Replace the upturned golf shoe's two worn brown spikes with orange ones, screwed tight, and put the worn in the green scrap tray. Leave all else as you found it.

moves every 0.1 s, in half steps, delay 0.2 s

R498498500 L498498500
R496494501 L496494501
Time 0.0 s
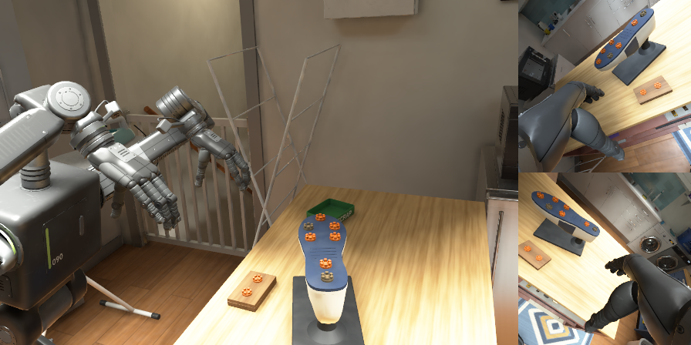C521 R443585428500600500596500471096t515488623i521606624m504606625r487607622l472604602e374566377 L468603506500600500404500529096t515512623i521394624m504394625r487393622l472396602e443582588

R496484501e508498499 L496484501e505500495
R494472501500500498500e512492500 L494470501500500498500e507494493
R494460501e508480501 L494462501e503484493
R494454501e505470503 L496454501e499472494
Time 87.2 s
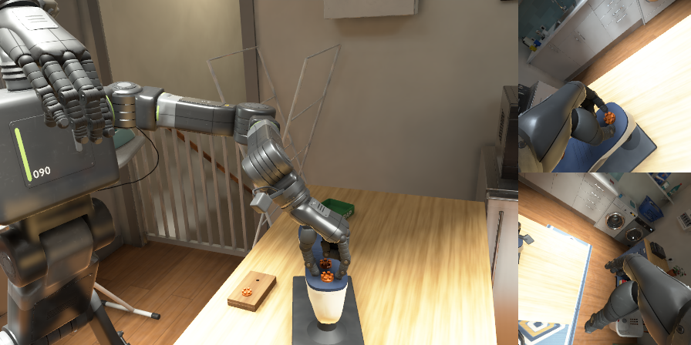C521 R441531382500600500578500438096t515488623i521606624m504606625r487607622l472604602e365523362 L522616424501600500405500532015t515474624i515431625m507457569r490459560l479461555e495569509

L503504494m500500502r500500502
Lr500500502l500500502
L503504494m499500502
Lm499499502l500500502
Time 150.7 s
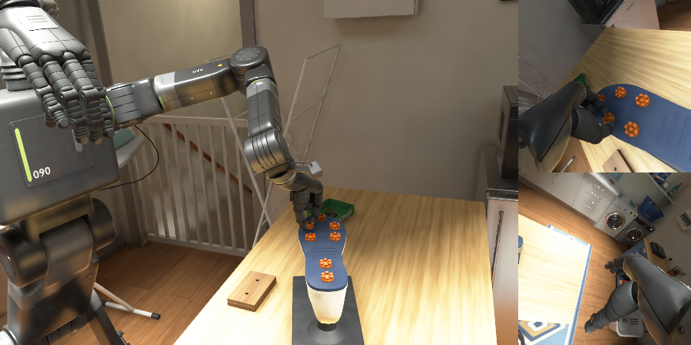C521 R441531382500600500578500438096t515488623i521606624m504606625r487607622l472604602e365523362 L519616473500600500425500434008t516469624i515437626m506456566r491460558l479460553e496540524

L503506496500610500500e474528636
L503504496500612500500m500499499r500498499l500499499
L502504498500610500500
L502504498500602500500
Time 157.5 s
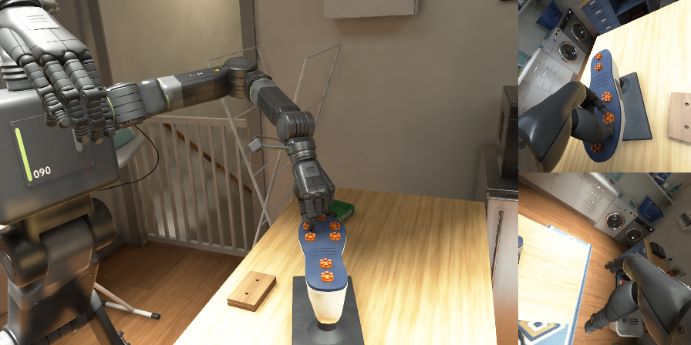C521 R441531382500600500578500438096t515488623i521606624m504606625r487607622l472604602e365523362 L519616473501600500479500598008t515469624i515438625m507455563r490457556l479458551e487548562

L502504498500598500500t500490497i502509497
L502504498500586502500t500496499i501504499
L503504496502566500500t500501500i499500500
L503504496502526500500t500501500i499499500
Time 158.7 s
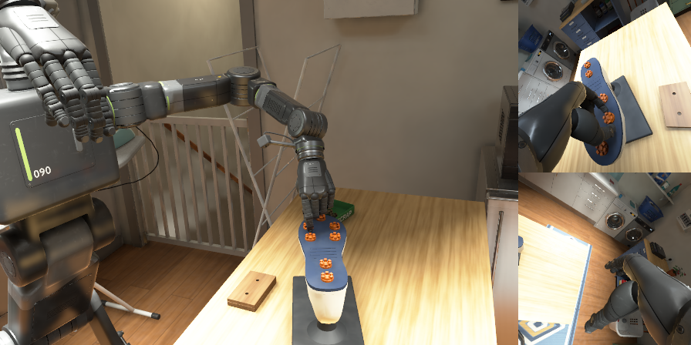C521 R441530383500600500578500438096t515488623i521606624m504606625r487607622l472604602e365523362 L519616474500600501491499600014t516473624i515434625m507455563r490457556l479458551e488554561

L503502496500424500500m500501503
L503502496500422500500i500499500m500501506l500501504
L503502496500416498500m499500506r500502503l500501503
L505502495500410498500t499501500m499500506r500501506l501502503
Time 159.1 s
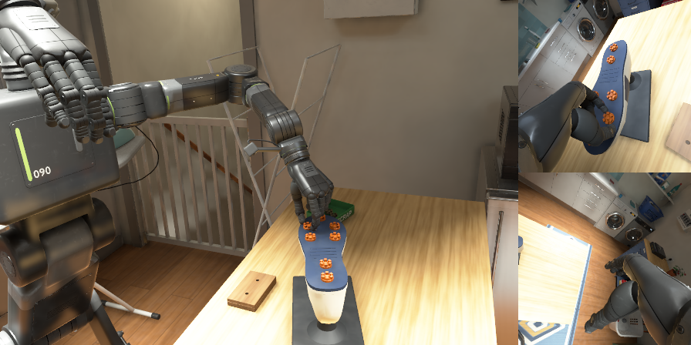C521 R441531382500600500578500438096t515488623i521606624m504606625r487607622l472604602e365523362 L519616474499600501442499582013t516473624i515434625m507456565r490458558l478459552e486553564

L505502495500400500500m500499503l501502503
L505502497500392500500m500500502r500500504e527496444
L505502497502388500500m500500502
L505502497502386498500r500500502l500500502
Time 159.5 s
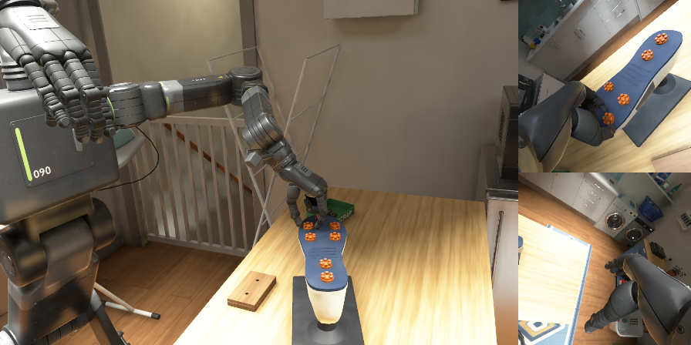C521 R441531382500600500578500438096t515488623i521606624m504606625r487607622l472604602e365523362 L519616473499600499405500530014t515474624i515432625m506456572r490460563l479462557e489554558

L503504496502388500500m500500502e522502414
L500504498504388501500
L500502498504388503500r500500501l500499501e512486425
L500506498504386503500e504460428
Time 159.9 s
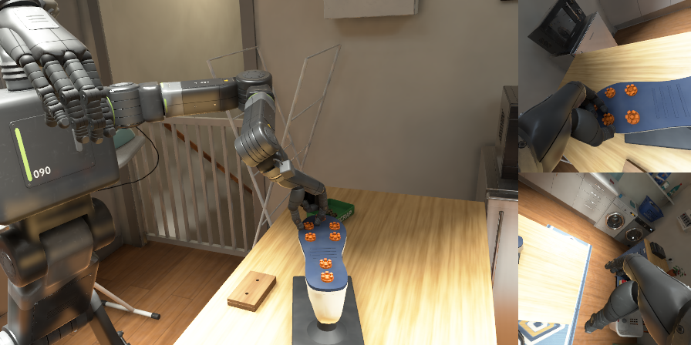C521 R441530382500600500578500438096t515488623i521606624m504606625r487607622l472604602e365523362 L519616473501600499411500454014t515474624i515432625m506457574r490460565l479462559e496555539

L502502498502388502500e499440429
L503502496502398502500t500496500i500503500e495440444
L503504496502422500500e493456468
L503502496502448500500t500496500i500503500
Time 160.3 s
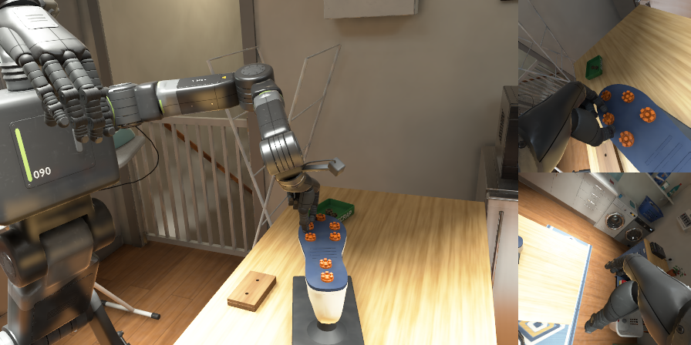C521 R441531382500600500578500438096t515488623i521606624m504606625r487607622l472604602e365523362 L519616473500600499469500405014t515474624i516433625m506457574r490460566l478461560e497549521

Lt500496500i500499500
L505504497500492502500t500499500i499500500
Lt500495499i500505499m500500499r500500499l501500499
Lt501490497i501511497m500500497r500500497l501500497
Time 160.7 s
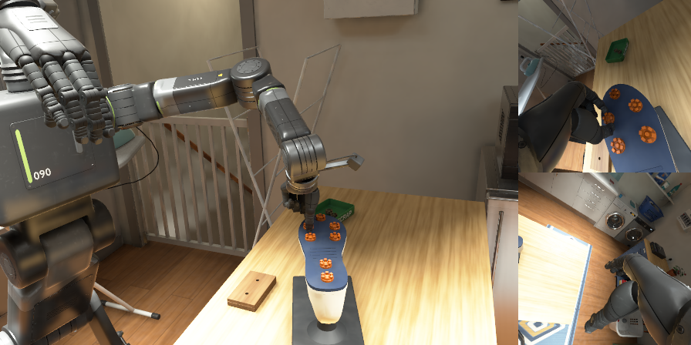C521 R441531382500600500578500438096t515488623i521606624m504606625r487607622l472604602e365524362 L519616473501600500501500400010t515470624i516434625m506457574r490460566l478461560e496546513

L502504498500502500500t501489497i502511497
Lt501488497i502511497m500500497r500500497l501500497
L505502497500506500500m500500497r500500497l501500498
L505504497500520500500m500500497r500500497l501500498
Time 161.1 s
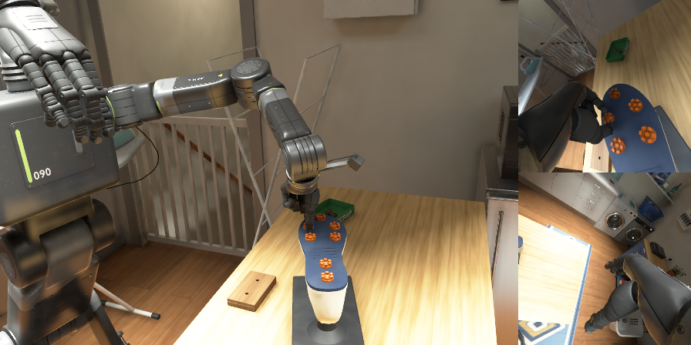C521 R441531382500600500578500438096t515488623i521606624m504606625r487607622l472604602e365524362 L519616473500600500501500400008t515469624i516437625m507457572r490460563l479461557e496546513

L504504499500540500500m500500497r500500497l500500498
L504504499500566500500e500470549
L504504499500588500500m500500497r500499497l500500498
L504504499500600500500
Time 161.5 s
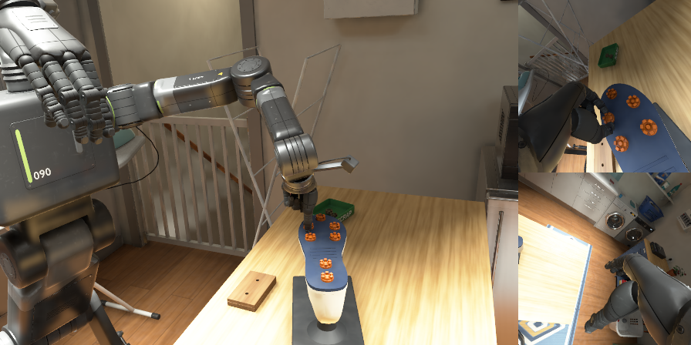C521 R441531382500600500578500438096t515488623i521606624m504606625r487607622l472604602e365524362 L519616473500600500481500402007t515469624i516437625m507457568r490460560l479461554e496545515

L504504499500606500500m500500497l500499498e494474588
L504504499500610500500m500499498r499499498
L502504498500612500500e487508621
L503504496500610500500
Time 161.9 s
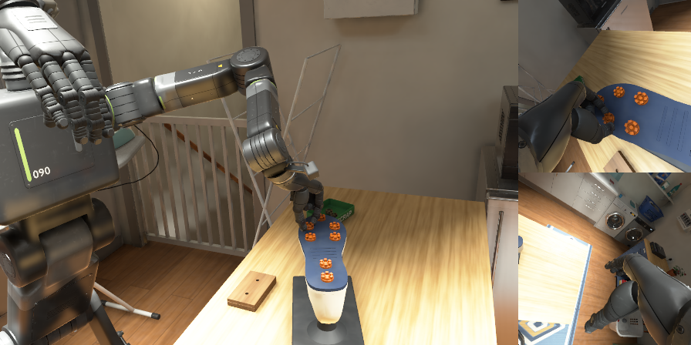C521 R441531382500600500578500438096t515488623i521606624m504606625r487607622l472604602e365523362 L519616473500600500421500438008t515469624i516437625m507457564r491459558l479460552e496540526

L505506497500610500500t501488496m500499499r500498499l500499500e471530631
L505504497500612500500
L502504498500608500500
L503504496498598500500
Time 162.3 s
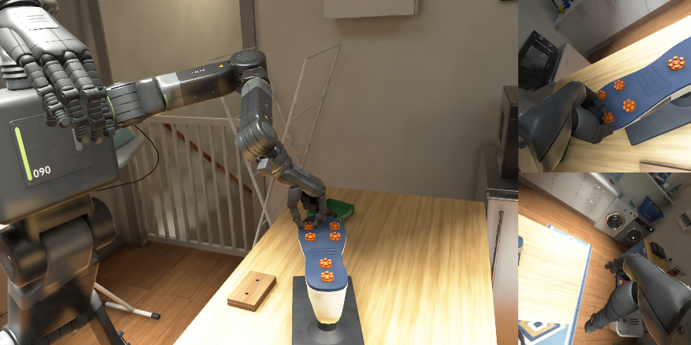C521 R441531382500600500578500438096t515488623i521606624m504606625r487607622l472604602e365523362 L519616473500600501401500512008t516469624i516437625m507455563r490457556l478459551e493543546

L503506496498590502500
L503506496500582502500
L503506496500572500500
L505506497500568500500
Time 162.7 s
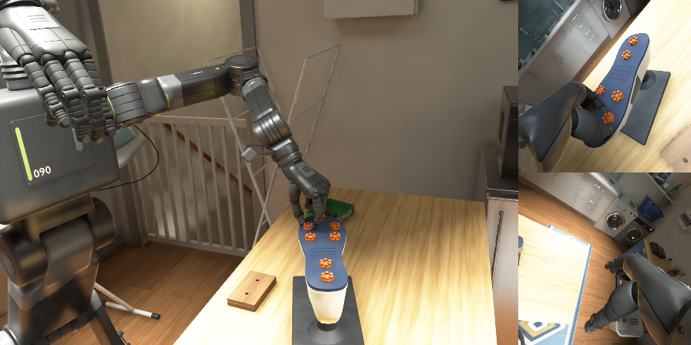C521 R441531383500600500578500438096t515488623i521606624m504606625r487607622l472604602e365523362 L519616474500600500430500572008t516469624i515436625m507455563r490457556l478459551e487547561

L505506497500568500500
L505504497500570502500e491522521
L504504499502572502500e496534512
Re488496500 L503504496502578500500e502538500
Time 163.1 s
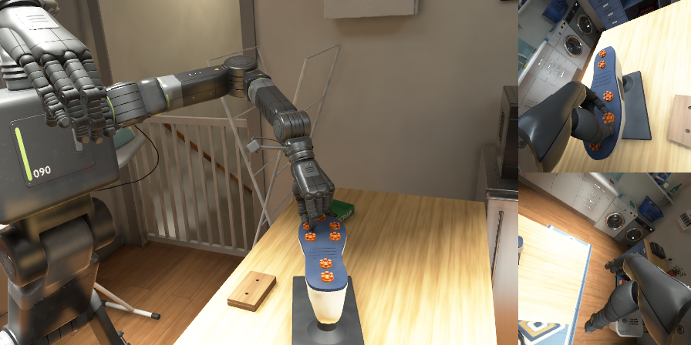C521 R441531382500600500578500438096t515488623i521606624m504606625r487607622l472604602e365523362 L519616474501600500472500596008t516469624i516437625m507455563r490457556l478459551e487548563

L503504496500590500500
L503504496500594500500t499492498i501507498
L503504496500578500500t500498500i500502500
L503504496502550500500t500501500i500499500
